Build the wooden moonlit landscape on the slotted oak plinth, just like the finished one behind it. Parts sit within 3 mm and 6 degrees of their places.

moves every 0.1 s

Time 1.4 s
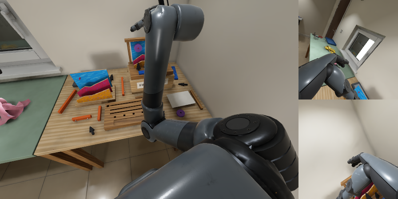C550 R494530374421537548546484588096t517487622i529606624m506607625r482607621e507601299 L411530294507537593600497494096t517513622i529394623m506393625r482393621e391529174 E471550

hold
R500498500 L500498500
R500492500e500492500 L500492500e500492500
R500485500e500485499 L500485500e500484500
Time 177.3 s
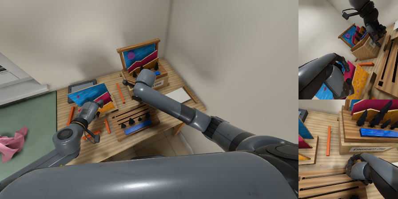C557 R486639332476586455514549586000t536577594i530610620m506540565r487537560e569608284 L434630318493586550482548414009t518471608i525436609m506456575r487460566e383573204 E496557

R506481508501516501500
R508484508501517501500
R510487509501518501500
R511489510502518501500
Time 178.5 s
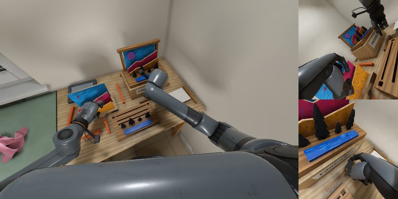C557 R505641351460591491561534572000t536577594i530610620m506540565r487537560e575610279 L434630318493586550482548414009t518471608i525436609m506456575r487460566e383573204 E496557

R503519501
R501511500501499499500
hold
hold
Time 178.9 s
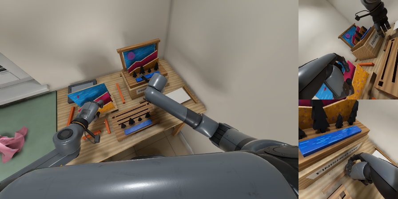C557 R505645351462592491560532573000t536577594i530610620m506540565r487537560e576610278 L434630318493586550483548414009t518471608i525436609m506456575r487460566e384573204 E496557

R499509499
R498517498500500499500
R498515498
R499508499
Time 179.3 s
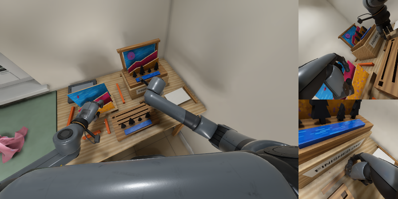C557 R505650350463592491561531573000t536577594i530610620m506540565r487537560e576611277 L434630318493586550483548414009t518471608i525436609m506456575r487460566e384573204 E496557

R502504495
R505501490e508500495
R506500488
R506500488
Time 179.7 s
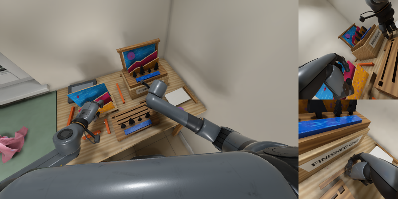C557 R506651347463592491560531573000t536577594i530610620m506540565r487537560e578611274 L434630318493586550483548414009t518471608i525436609m506456575r487460566e384573204 E496557

R506500488
R506500489
R506500489
R506500489
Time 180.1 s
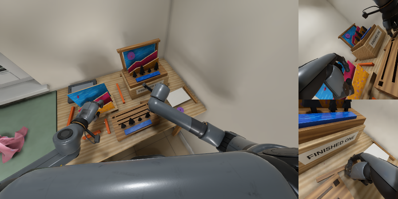C557 R509651341463592491560531573000t536577594i530610620m506540565r487537560e582612270 L434630318493586550483548414009t518471608i525436609m506456575r487460566e384573204 E496557

R503499493
hold
R499497502
R499493504
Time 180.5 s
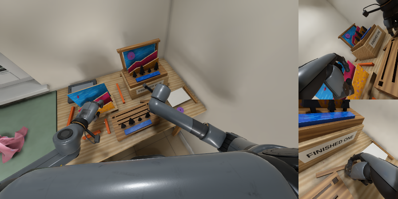C557 R510650340463592491560531573000t536577594i530610620m506540565r487537560e582612269 L434630318493586550483548414009t518471608i525436609m506456575r487460566e384573204 E496557

R502486502499502500500
R507480500499505501500
R518476498499509502500
R530475497498512502500e512498492
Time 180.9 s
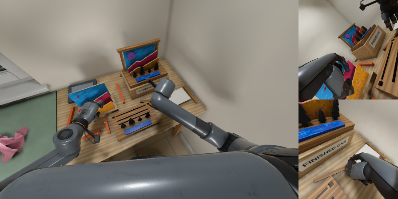C557 R513642340460592493565533568000t536577594i530610620m506540565r487537560e583612268 L434630318493586550483548414009t518471608i525436609m506456575r487460566e384573204 E496557

R540478497498514502500
R546482496498515502500
R549486496498516503500
R550490496497516503500
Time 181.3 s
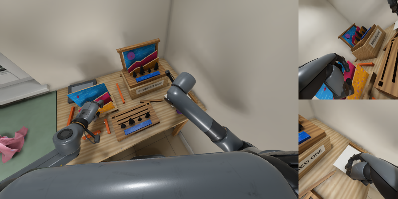C557 R535633339455589501579539548000t536577594i530610620m506540565r487537560e590612260 L434630318493586550482548414009t518471608i525436609m506456575r487460566e383573204 E496557

R551494496497516502500e515497478
R551498495498516502500e514496477
R550504496498516502500e510498476
R549509496497517502500e507499477
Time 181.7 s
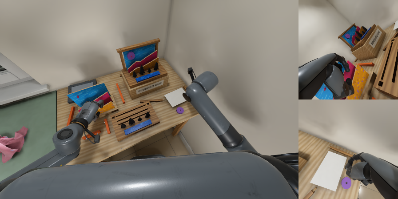C557 R554633338453588508585543529000t536577594i530610620m506540565r487537560e595610250 L434630318493586550482548414009t518471608i525436609m506456575r487460566e383573204 E496557

R541515496498515502500
R530519497498512502500
R517519498499509501500
R507515499499505500500
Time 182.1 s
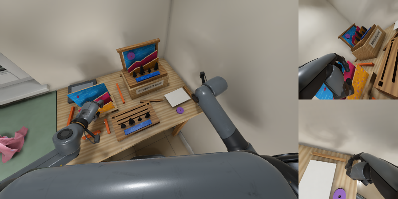C557 R568640337452587515588547511000t536577594i530610620m506540565r487537560e595611242 L434630318493586550482548414009t518471608i525436609m506456575r487460566e383573204 E496557

R502508500
hold
R500500500
hold
R500501500
R500509500501501500500
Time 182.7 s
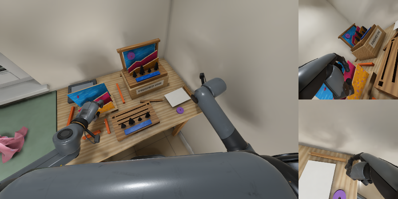C557 R569642337453587515588546510000t536577594i530610620m506540565r487537560e595611242 L434630318493586550482548414009t518471608i525436609m506456575r487460566e383573204 E496557

R500516500
R499514500
R499509501
R497504507499500500500
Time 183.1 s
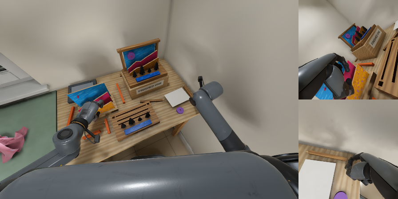C557 R568647337453587516588546510000t536577594i530610620m506540565r487537560e594611241 L434630318493586550482548414009t518471608i525436609m506456575r487460566e383573204 E496557

R494500515
R493499519498500500500
R493500519e497500523
R493499518498500500500e497499522
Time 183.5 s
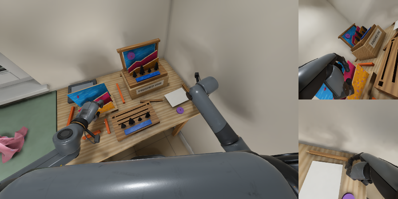C557 R566648344453587514588547508000t536577594i530610620m506540565r487537560e593612249 L434630318493586550483548414009t518471608i525436609m506456575r487460566e384573204 E496557

R494499517498501500500e495499522
R494499518498501501500e494500522
R493500518498500501500
R493499518498500500500 L500500500
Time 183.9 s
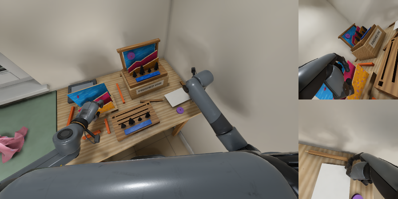C557 R563648352452587511588548506000t536577594i530610620m506540565r487537560e590612259 L434630318493586550483548414009t518471608i525436609m506456575r487460566e383573204 E496557

R493499518498500500500
R493499518
R493499518499500500500
R493500518498501500500
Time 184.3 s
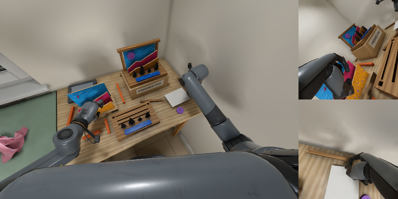C557 R560647359452587509588548505000t536577594i530610620m506540565r487537560e586611268 L434630318493586550482548414009t518471608i525436609m506456575r487460566e383573204 E496557

R493500519498501500500
R493499519498500500500
R494499517
R496499510499500500500
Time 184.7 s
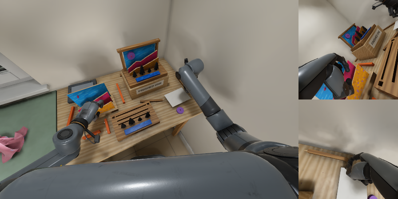C557 R557647368452588507588548503000t536577594i530610620m506540565r487537560e582608277 L434630318493586550483548414009t518471608i525436609m506456575r487460566e383573204 E496557

hold
R501497498
R502493496
R499486498501501500500
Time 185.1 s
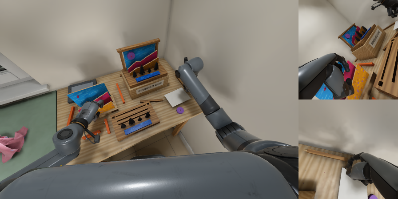C557 R557646368452588506588548502000t536577594i530610620m506540565r487537560e582608278 L434630318493586550483548414009t518471608i525436609m506456575r487460566e383573204 E496557

R495480503
R488475512502501499500e496492515
R482473521504502497500
R478477530506504496500
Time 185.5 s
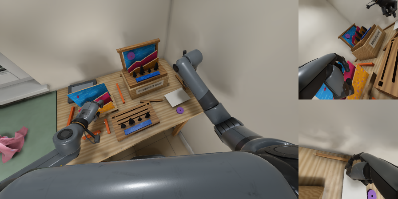C557 R553637371453588510588547502000t536577594i530610620m506540565r487537560e580606284 L434630318493586550482548414009t518471608i525436609m506456575r487460566e383573204 E496557

R477485538507505496500
R482497543509507495500
R490509543510508494500
R497519534509508495500
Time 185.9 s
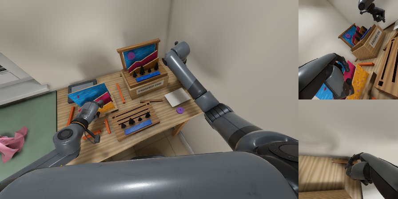C557 R545633389461589524592540499000t536577594i530610620m506540565r487537560e571599295 L435630318493586550483548414009t518471608i525436609m506456575r487460566e384573204 E496557

R502524523508506496500
R504522512505504497500
R504517504503502499500
R502510501502501500500
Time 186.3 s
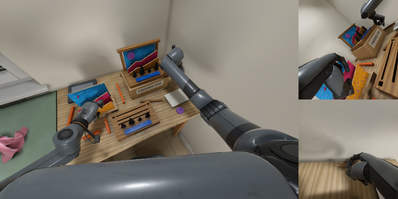C557 R546642398468588535593536496000t536577594i530610620m506540565r487537560e567599297 L434630318493586550483548414009t518471608i525436609m506456575r487460566e384573204 E496557

hold
hold
hold
R503506499501499497500e504500500
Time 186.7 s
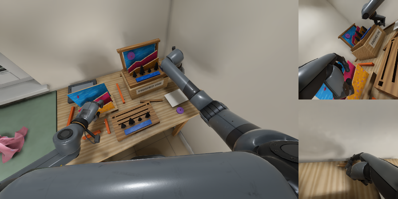C557 R546643398468588536594535496000t536577594i530610620m506540565r487537560e567599297 L434630318493586550483548414009t518471608i525436609m506456575r487460566e384573204 E496557

R505512499501498494500
R504515499
R501514500
R500512500
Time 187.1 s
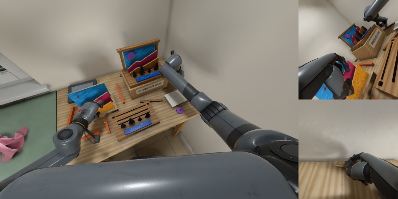C557 R547649398472589536595531498000t536577594i530610620m506540565r487537560e567599296 L434630318493586550483548414009t518471608i525436609m506456575r487460566e384573204 E496557

R499508499
R496502498500500502500
R493498496499499505500
R491496495498499507500
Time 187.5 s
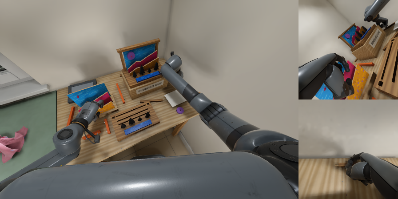C557 R545650397467588534594535498000t536577594i530610620m506540565r487537560e567600295 L434630318493586550483548414009t518471608i525436609m506456575r487460566e384573204 E496557

R490496495498499507500
R491496495498499507500
R492497494498499507500
R492496494499498507500
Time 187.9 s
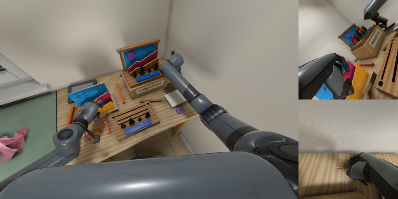C557 R541649394458585532589545498000t536577594i530610620m506540565r487537560e567602294 L434630318493586550483548414009t518471608i525436609m506456575r487460566e384573204 E496557

R492496494499498507500
R493497493498499507500
R493497492498499508500
R494496492498499507500
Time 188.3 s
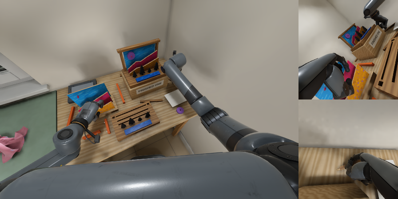C557 R538647391449581529585553499000t536577594i530610620m506540565r487537560e568603291 L434630318493586550483548414009t518471608i525436609m506456575r487460566e384573204 E496557

R495497492498499506500
R496498495499499504500
R499499499
R501496501
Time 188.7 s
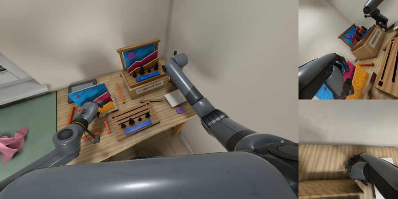C557 R536646389444578527581558499000t536577594i530610620m506540565r487537560e569605290 L434630318493586550483548414009t518471608i525436609m506456575r487460566e384573204 E496557

R503493502
R503491502501497498500e506496503
R502490500501494496500
R503491498502492494500
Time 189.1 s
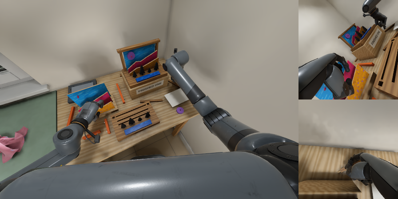C557 R537642390446580525583555505000t536577594i530610620m506540565r487537560e570603291 L434630318493586550482548414009t518471608i525436609m506456575r487460566e384573204 E496557

R504493498503489492500
R506496497503487490500
R507498496503486489500
R507501495503485490500
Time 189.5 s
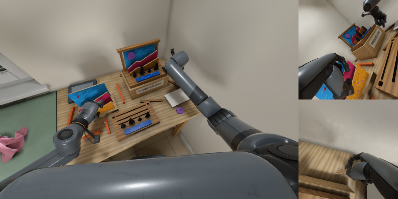C557 R540641388454587519588541524000t536577594i530610620m506540565r487537560e575603290 L434630318493586550483548414009t518471608i525436609m506456575r487460566e384573204 E496557

R507502495503485490500
R508503495503486489500
R507503495503486489500
R507504495503486490500
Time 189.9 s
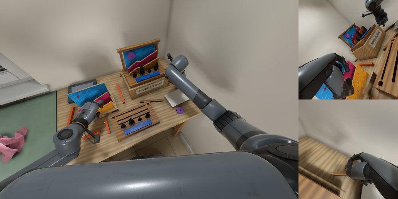C557 R544642386466593514586525545000t536577594i530610620m506540565r487537560e580603287 L434630318493586550483548414009t518471608i525436609m506456575r487460566e384573204 E496557

R507505495503486490500e517497494
R507505495503485490500
R507505496503486490500
R505505497503488491500
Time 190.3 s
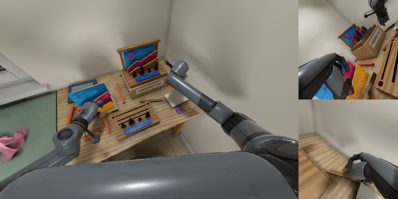C557 R547644384476596512578512561000t536577594i530610620m506540565r487537560e587601285 L434630318493586550482548414009t518471608i525436609m506456575r487460566e383573204 E496557

R504504497503489492500
R502502498502492494500
R501501499501495497500
hold
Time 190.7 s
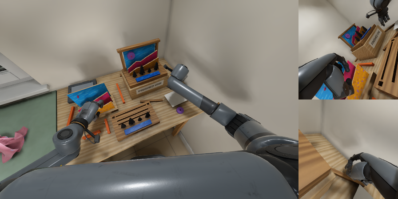C557 R548646383484598512570503571000t536577594i530610620m506540565r487537560e590600284 L434630318493586550482548414009t518471608i525436609m506456575r487460566e383573204 E496557

hold
R500500500500500500500
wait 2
Rt499493508i500499501
Rt497472524i500498502m500501503r500501501
Rt491444531i499496503m500502507r500501503
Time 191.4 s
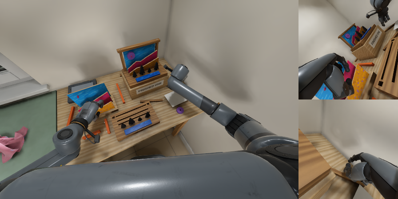C557 R548646383484598512570503571000t534562610i529609622m506540566r487538560e590600283 L434630318493586550483548414009t518471608i525436609m506456575r487460566e383573204 E496557

Rt484423520r500502506
Rt485441507m500503507r500502506
Rt490461496i500498501
Rt495482496
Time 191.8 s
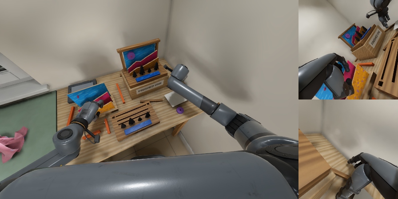C557 R548646383484598512570503571065t519493624i529606624m506543574r487540566e590600283 L434630318493586550483548414009t518471608i525436609m506456575r487460566e383573204 E496557

hold
hold
Lt499502503i500496505m500500503
Lt499512511i501484513m500496520
Lt499525516i503469516m500474542
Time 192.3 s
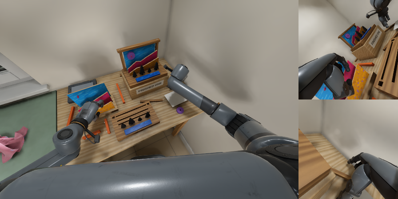C557 R548646383484598512570503571071t517487622i529605624m506544575r487540567e590600283 L434630318493586550483548414014t517475612i526431615m506457581r487460566e383573204 E496557

Lt500535511i503464508m500450544
Li502477501m500442528
Lt501516499m500466509
Lt500508498i500496499m500480500
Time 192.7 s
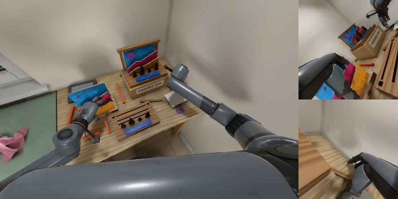C557 R548646383484598512570503571071t517487622i529605624m506544575r487540567e590600283 L434630318493586550483548414093t517508623i529397624m506401625r487460566e383573204 E496557

hold
hold
Rt500512502i500495502 Lt500489502i499510501m500508500
Rt500517501i499489502 Lt500482502i499511501m500512500
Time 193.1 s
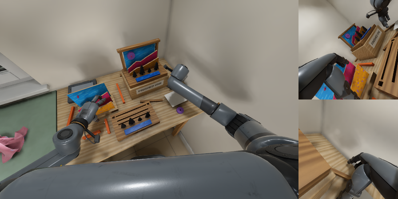C557 R548646383484598512570503571068t517489622i529604624m506544575r487540567e590600283 L434630318493586550483548414096t517511622i529397624m506395624r487460566e383573204 E496557

R500501500t500516497i499489501 Lt500483501i499511500m500512500
R500501501501501500500t500512492i499489499 Lt500488500i499510500m500512500
R500502501501501501500t500512485i499491494 Lt500489500i499512500m500512500
R501502501t500511487i499489488 Lt500486500i499513500m500512500
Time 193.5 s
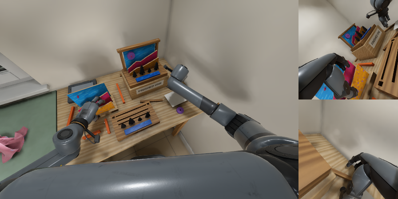C557 R548646383484598513571502571043t517508618i528591625m506544575r487540567e590601283 L434630318493586550483548414067t517493623i528410625m506409625r487460566e383573204 E496557

R501502501501501501500t500510492i499488485 Lt500485500i499512500m500512500
R501503501501501501500t500510497i499490489 Lt500489500i499512500m500512500
R501504501501501501500t500511500i499490495 Lt500498500i499510500m500512500
R501503502501501501500t500506500i499490499 Lt500499500i500505500m500505500
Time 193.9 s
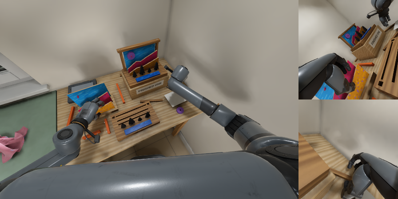C557 R549648384482597514571503570020t517523608i526574609m506544575r487540567e590601283 L434630318493586550483548414034t517478624i526427625m506426625r487460566e383573204 E496557

R501503502501502502500t500501500i499495500 Lt500502500i500501500m500500499
R500504502501502502500t500498500i499495500 Lt500496499i500502499m500501499
R501504502501501501500t500499500i500496500 Lt500499500i500501500m500502500
R501503502501501501500t500501500 Lt500498500i500501500m500501501
